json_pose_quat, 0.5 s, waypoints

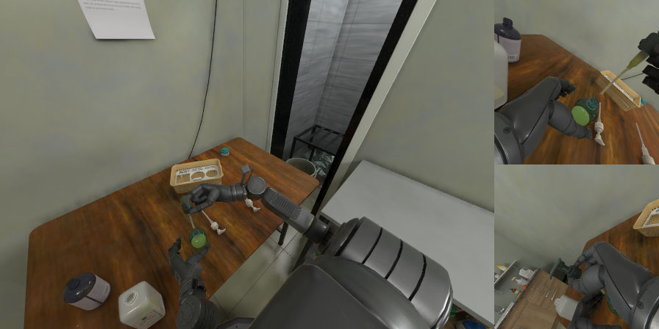R 408 -139 255, -15 99 -5, 99 15 0, 11, tips 15 29 124, 16 66 125, 6 45 63, -10 43 55, -22 42 50. L 388 -108 93, 57 -71 -42, -78 -62 0, 90, tips 15 4 124, 21 -100 125, 4 -101 125, -12 -102 122, -27 -97 106. Base. Head -42 38. Camera 65 -60 674, 57 -53 -63, -67 -74 1
{"right": {"position": [0.408, -0.139, 0.255], "rotation": [0.521, -0.472, -0.549, -0.451], "gripper": 0.011, "thumb": [0.015, 0.029, 0.124], "index": [0.016, 0.066, 0.125], "middle": [0.006, 0.045, 0.063], "ring": [-0.010, 0.043, 0.055], "little": [-0.022, 0.042, 0.050]}, "left": {"position": [0.388, -0.108, 0.093], "rotation": [0.234, 0.758, -0.366, 0.487], "gripper": 0.090, "thumb": [0.015, 0.004, 0.124], "index": [0.021, -0.100, 0.125], "middle": [0.004, -0.101, 0.125], "ring": [-0.012, -0.102, 0.122], "little": [-0.027, -0.097, 0.106]}, "base": [0.000, 0.000, 0.000], "head": [-0.732, 0.664]}

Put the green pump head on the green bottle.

{"right": {"position": [0.409, -0.139, 0.255], "gripper": 0.000, "thumb": [0.018, 0.049, 0.118], "index": [0.019, 0.047, 0.118], "ring": [-0.010, 0.044, 0.055]}, "left": {"position": [0.410, -0.135, 0.076], "rotation": [0.233, 0.758, -0.366, 0.487], "gripper": 0.086, "thumb": [0.015, 0.004, 0.125], "index": [0.021, -0.097, 0.125], "middle": [0.004, -0.098, 0.125], "ring": [-0.012, -0.097, 0.122], "little": [-0.027, -0.098, 0.105]}}
